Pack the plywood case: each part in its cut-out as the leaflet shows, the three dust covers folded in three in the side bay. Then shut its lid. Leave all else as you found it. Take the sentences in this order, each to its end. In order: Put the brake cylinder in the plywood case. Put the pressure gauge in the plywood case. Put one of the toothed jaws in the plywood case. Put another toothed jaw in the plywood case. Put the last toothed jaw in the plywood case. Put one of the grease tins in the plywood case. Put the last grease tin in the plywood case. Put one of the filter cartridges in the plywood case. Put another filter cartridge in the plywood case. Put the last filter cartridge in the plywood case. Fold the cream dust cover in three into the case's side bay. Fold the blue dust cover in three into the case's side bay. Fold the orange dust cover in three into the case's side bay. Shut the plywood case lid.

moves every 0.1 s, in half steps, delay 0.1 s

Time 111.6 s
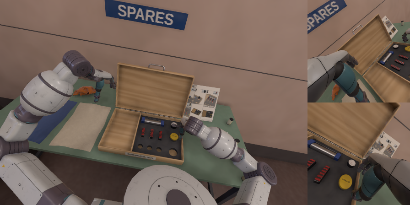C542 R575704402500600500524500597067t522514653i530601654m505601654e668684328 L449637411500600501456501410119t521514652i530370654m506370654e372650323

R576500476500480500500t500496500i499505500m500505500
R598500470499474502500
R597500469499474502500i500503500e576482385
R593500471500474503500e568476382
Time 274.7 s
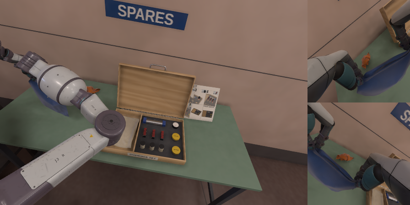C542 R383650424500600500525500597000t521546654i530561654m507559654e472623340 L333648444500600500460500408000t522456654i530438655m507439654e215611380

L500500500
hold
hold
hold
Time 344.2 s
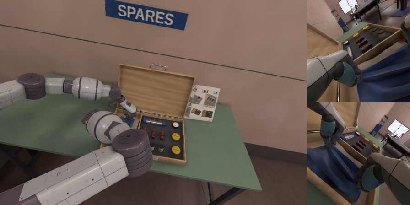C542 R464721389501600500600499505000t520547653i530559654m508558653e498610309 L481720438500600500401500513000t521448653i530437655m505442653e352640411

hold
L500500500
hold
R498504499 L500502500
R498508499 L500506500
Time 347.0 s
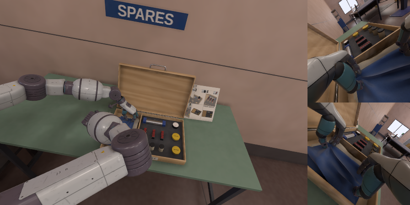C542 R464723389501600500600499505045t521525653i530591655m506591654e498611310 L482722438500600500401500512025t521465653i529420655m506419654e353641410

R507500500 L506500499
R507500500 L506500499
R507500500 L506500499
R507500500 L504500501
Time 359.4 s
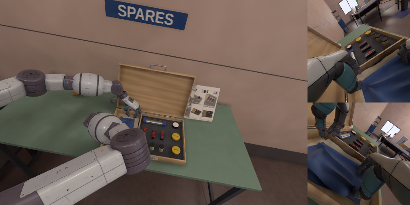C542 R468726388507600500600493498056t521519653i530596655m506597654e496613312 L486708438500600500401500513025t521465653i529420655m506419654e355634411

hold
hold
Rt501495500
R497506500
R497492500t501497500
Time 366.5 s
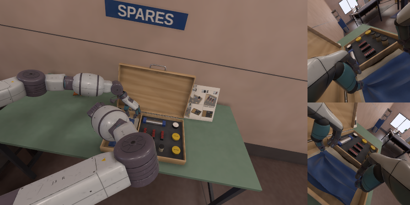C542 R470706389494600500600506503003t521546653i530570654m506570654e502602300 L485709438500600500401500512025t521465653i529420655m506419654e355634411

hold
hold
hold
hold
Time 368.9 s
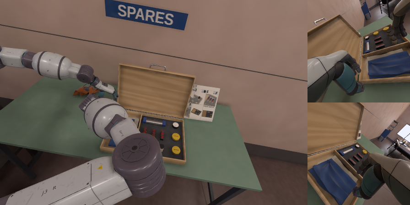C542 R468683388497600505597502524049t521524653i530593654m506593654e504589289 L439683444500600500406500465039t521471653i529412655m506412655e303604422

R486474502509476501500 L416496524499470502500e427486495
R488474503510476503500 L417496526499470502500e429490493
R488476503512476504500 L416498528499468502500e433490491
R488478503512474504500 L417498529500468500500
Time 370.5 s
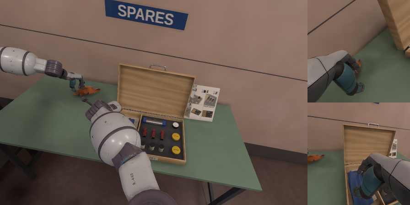C542 R455665392467591523558500582049t521524653i530593654m506593654e513594258 L378685471501600500472500404039t521471653i529412655m506412655e262604413

R493486507509482514500 L447526550502468501500e496510499
R491488506509482514500 L451528551502470501500e496508499
R491492506508482516500 L452534549502470501500
R493490507508482516500 L456530550502470501500
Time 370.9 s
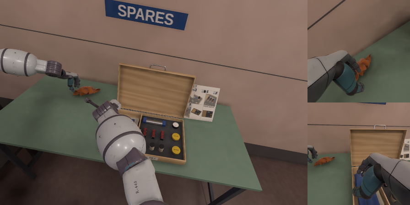C542 R452662394455586523546500589049t521524653i530593654m506593654e514596254 L367691482501600500495500400039t521471653i529412655m506412655e261607413

R493492507508484516500 L459534547499470502500
R491490509507484517500 L463534545500472500500
R491490509507484517500 L466536540502474501500e517510507
R491492509507482517500 L471534536502474501500
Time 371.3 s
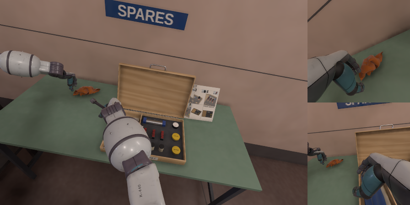C542 R450660395444580522536500593049t521524653i530593654m506593654e514598253 L360697490501600499513499401039t521471653i529412655m506412655e263610414

R493494507504484518500 L477534532502476501500
R494492508506484519500 L480536528502478501500
R491494509506484519500 L481538523502478501500
R491496509505484521500 L485542521502480501500
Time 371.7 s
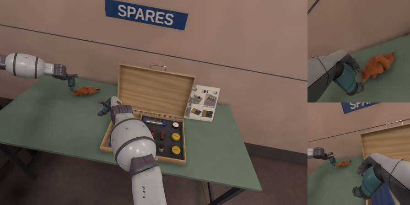C542 R448658397432571517525500597049t521524653i530593654m506593654e515603254 L354705497501600500531500405039t521471653i529412655m506412655e267613416

R491496509505484521500 L488544521502482501500e532516511
R491498509505486521500 L489548519500482500500
R491498509503486520500 L493544517500484500500
R494500505502490514500 L497530508500490500500
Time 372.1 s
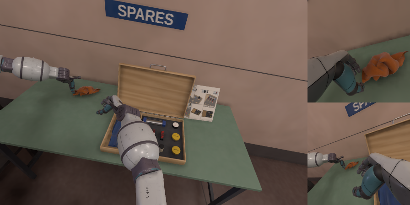C542 R445657398420559510513500599049t521524653i530593654m506593654e515617257 L352716501501600500545499410039t521471653i529412655m506412655e274618418

hold
L498498499
hold
hold
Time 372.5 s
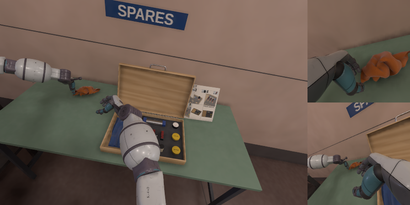C542 R445657398418557509511500599049t521524653i530593654m506593654e515620257 L351717501501600500546500411039t521471653i529412655m506412655e274619418

hold
R502502504 L502502501
hold
hold
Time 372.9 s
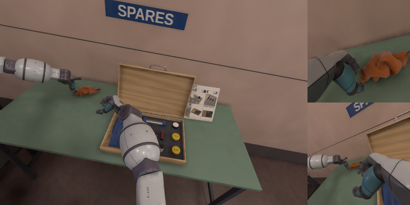C542 R445657399418557509511500599049t521524653i530593654m506593654e515620257 L352717501501600500546500411039t521471653i529412655m506412655e274619418

L500500500
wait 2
L498526499
L495546496
L495544496e512512504
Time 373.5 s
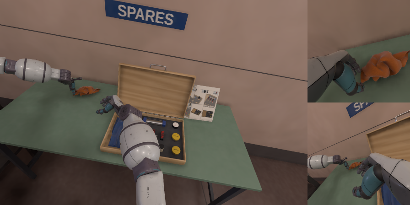C542 R445657399418557509511500599049t521524653i530593654m506593654e515620258 L351719501501600500546500411039t521471653i529412655m506412655e275620418

L500522500e506504502
Re500492500 L503512500e506504502
L498512499
R500498500 L500506500
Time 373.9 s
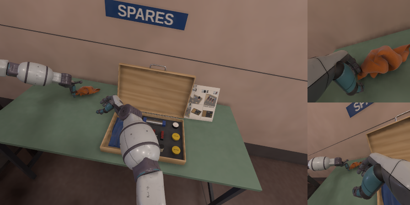C542 R445657399418557509511500599049t521524653i530593654m506593654e515619258 L351726501501600500546499411039t521471653i529412655m506412655e276622419

hold
hold
hold
hold
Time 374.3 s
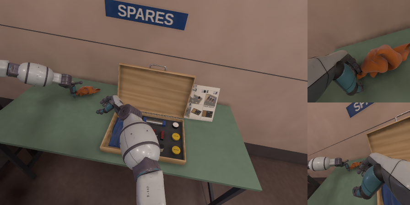C542 R445657399418557509511500599049t521524653i530593654m506593654e515619258 L351726501501600500546500411039t521471653i529412655m506412655e276622419

hold
hold
L498498499
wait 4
Lt500497500i500502500m500502500
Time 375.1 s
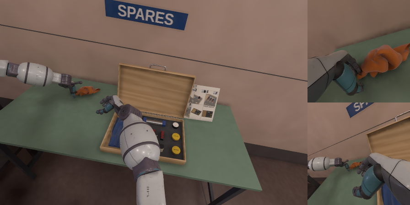C542 R445657399418557509511500599049t521524653i530593654m506593654e515619258 L351726501501600500546500411039t521471653i529412655m506412655e276622419

Lt500494500i500505500m500505500
Li500505500m500505500
Lt500495500i500505500m500505500
Lt500496500i500505500m500505500
Lt500496500i500505500m500505500
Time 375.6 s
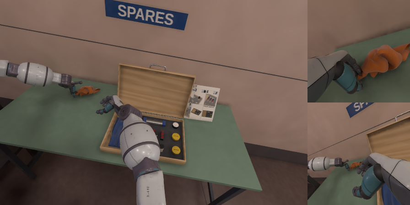C542 R445657399418557509511500599049t521524653i530593654m506593654e515619258 L351726501501600500546500411026t521465653i529418655m506418655e276622419

Lt500496500i500506500m500505500
Lt500496500i500506500m500505500
Lt500496500i500506500m500505500
Lt500496500i500506500m500505500
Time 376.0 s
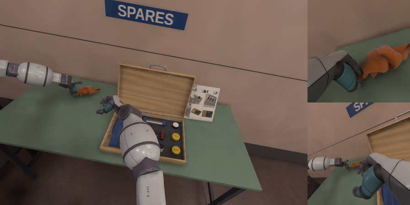C542 R445657399418557509511500599049t521524653i530593654m506593654e515619258 L351726501501600500546500411016t522461653i529425655m506424655e276622419

Lt500496500i500506500m500505500
Lt500496500i500506500m500505500
Lt500495500i500506500m500506500
Lt500495500i500507500m500506500
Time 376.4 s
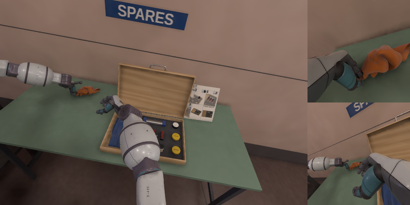C542 R445657399418557509511500599049t521524653i530593654m506593654e515619258 L351726501501600500546500411005t522456653i529432655m506430655e276622419

Lt500495500i500507499m500506500
Lt500495500m500506500
hold
Lt502483494i499513495m500505497
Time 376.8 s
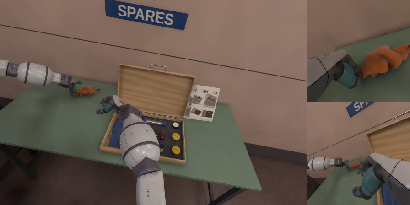C542 R445657399418557509511500599049t521524653i530593654m506593654e515619258 L351726501501600500546500411000t521454654i530435656m506438655e276622419

Lt504469487i499522490m501509494
Lt506459480i498530486m501511493
hold
hold
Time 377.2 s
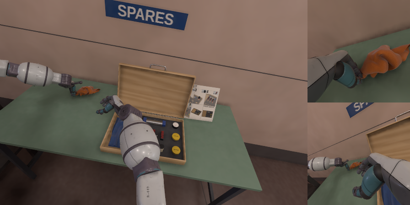C542 R445657399418557509511500599049t521524653i530593654m506593654e515619257 L351726501501600500546500411000t520450653i530436655m505445651e276622419

Lm502505497
Li497527487
hold
L497504500m501507496
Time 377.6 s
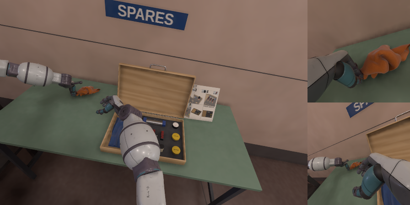C542 R445657399418557509511500599049t521524653i530593654m506593654e515619258 L351726501501600500546499411000t519450653i531438655m506444651e276622419

hold
Lt507461481
hold
hold
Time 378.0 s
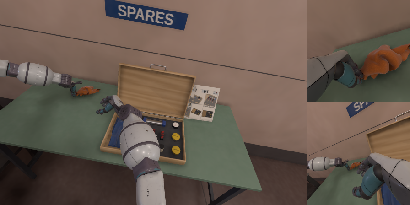C542 R445657399418557509511500599049t521524653i530593654m506593654e515619258 L351726501501600500546499411000t521451654i531438655m509443652e276622419

hold
hold
hold
hold
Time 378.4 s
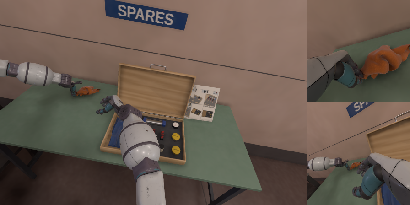C542 R445657399418557509511500599049t521524653i530593654m506593654e515619258 L351726501501600500546500411000t521452654i531437655m509444652e276622419

hold
Lm498507496
hold
hold
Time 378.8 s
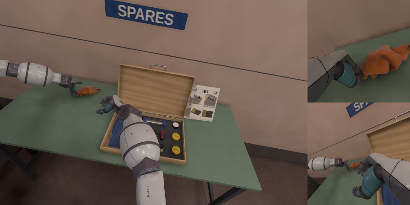C542 R445657399418557509511500599049t521524653i530593654m506593654e515619258 L351726501501600500546500411000t521451654i531437655m509444652e276622419

hold
hold
hold
hold
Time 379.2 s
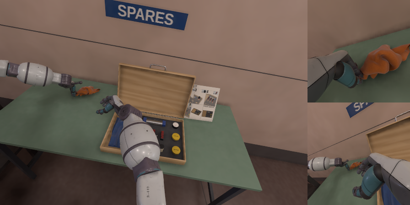C542 R445657399418557509511500599049t521524653i530593654m506593654e515619258 L351726501501600500546500411000t521452654i531437655m509444651e276622419

hold
hold
hold
hold
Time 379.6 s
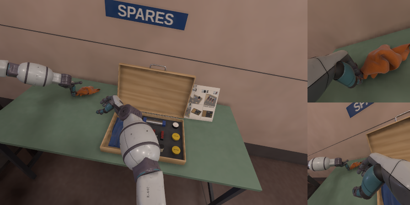C542 R445657399418557509511500599049t521524653i530593654m506593654e515619258 L351726501501600500546500411000t521452654i531437655m509444651e276622419

hold
hold
hold
hold
hold
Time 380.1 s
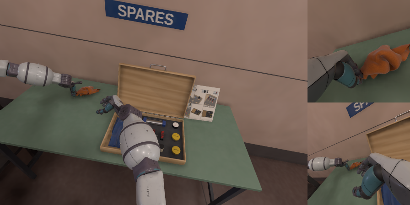C542 R445657399418557509511500599049t521524653i530593654m506593654e515619258 L351726501501600500546500411000t521452654i531437655m509445651e276622419

hold
hold
hold
hold
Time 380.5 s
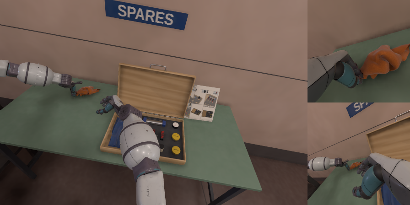C542 R445657399418557509511500599049t521524653i530593654m506593654e515619258 L351726501500600500546500411000t521452654i531437655m509445651e276622419

hold
hold
hold
L500500500
L500492500
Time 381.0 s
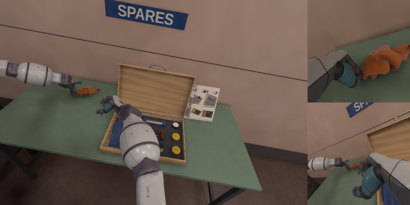C542 R445657399418557509511500599049t521524653i530593654m506593654e515619258 L351726501501600500546500411000t521452654i531437655m509445651e276622419

L501484498502500501500
L503472500500502503500
L505466496
L505456496500504500500
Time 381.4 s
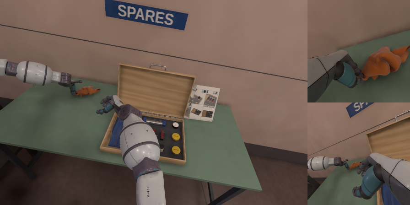C542 R445657399418557509511500599049t521524653i530593654m506593654e515619258 L351722501500600500545500411000t522451653i531436655m509445651e275621419

L508448496500504500500e488472496
L511434491500506500500e488464496
L514420488500506500500
L515414483499508502500
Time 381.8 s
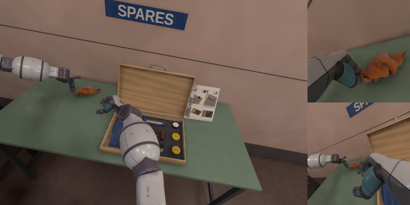C542 R445657399418557509511500599049t521524653i530593654m506593654e515619258 L353710499500600501542501409000t521451654i531436655m509446650e273615418

L516408482499510502500e483460493
L517404480500510500500e481458492
L515404479498510499500e480462490
L515412476497510500500e484466491
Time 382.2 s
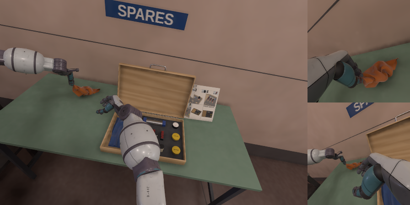C542 R445657399418557509511500599049t521524653i530593654m506593654e515619258 L357690494500600501536501407000t522451653i531436656m509446650e268607416

L514418481499510502500e489466492
L509452487
hold
hold
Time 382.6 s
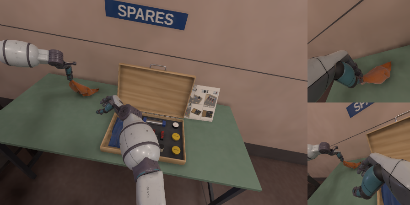C542 R445657398418557509511500599049t521524653i530593654m506593654e515619258 L359676491499600501531501405000t522450653i531435656m508446650e266601414

hold
hold
hold
hold
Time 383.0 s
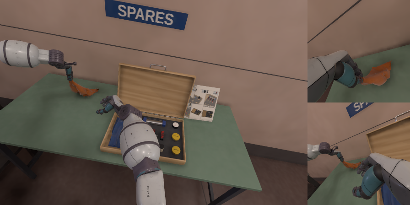C542 R445657399418557509511500599049t521524653i530593654m506593654e515619258 L359677491499600500531500405000t522451654i531436655m508447650e266601414

hold
hold
hold
hold
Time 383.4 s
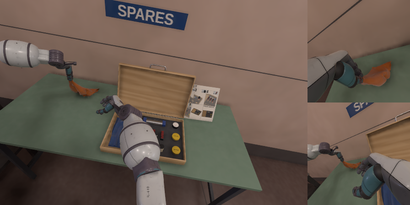C542 R445657399418557509511500599049t521524653i530593654m506593654e515619258 L359677491499600500531500405000t522451654i531436656m508447650e266601414

hold
hold
hold
hold
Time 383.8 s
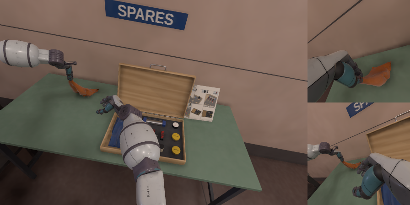C542 R445657399418557509511500599049t521524653i530593654m506593654e515619258 L359676491499600500531500405000t522450653i531435656m508447650e266601414

hold
hold
hold
hold
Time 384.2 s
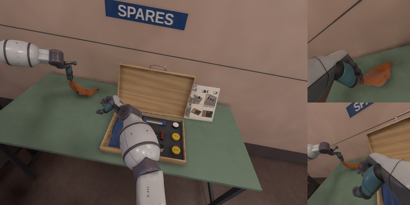C542 R445657399418557509511500599049t521524653i530593654m506593654e515619258 L359676491499600500531500405000t522450653i531435656m508447650e266601414

hold
hold
hold
hold
hold
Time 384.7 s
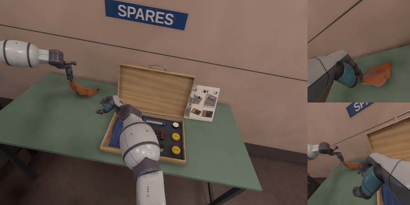C542 R445657399418557509511500599049t521524653i530593654m506593654e515619258 L359676491500600500531500405000t523450653i531435656m508448649e265601414

hold
hold
hold
hold
